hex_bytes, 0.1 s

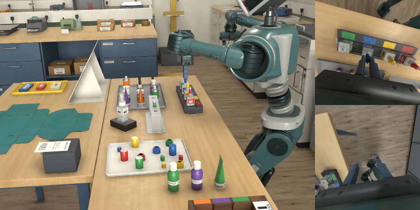R 409 459 2023, 0 100 0, 99 0 15, 52. L 133 523 1772, 0 100 0, 7 0 -100, 12. Base. Camera 650, -1 36 93, 100 2 0

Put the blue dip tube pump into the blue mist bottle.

80080080080080080086C7FE800841800800800FFC800800800
